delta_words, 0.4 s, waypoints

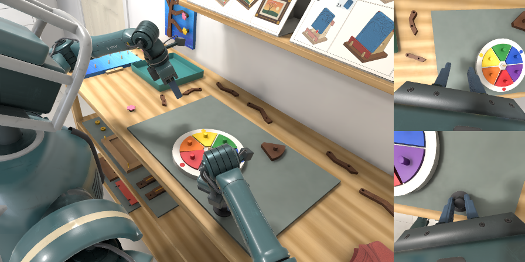R 99 599 473, 16 95 27, 87 0 -50, 24. L -45 484 826, 39 91 16, 36 1 -93, 40. Base. Camera 628, 3 62 79, 100 -5 0

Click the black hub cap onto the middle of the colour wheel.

R left 3 up 32 away 17 ccw 1 close 24
